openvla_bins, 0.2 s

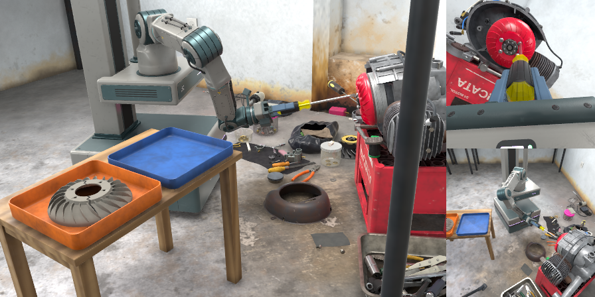R 233 -139 1616, 96 -17 -20, -24 -23 -94, 31. Base. Camera 952, -6 -91 -42

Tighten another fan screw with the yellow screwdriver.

130 128 128 105 132 132 49 128 128 128
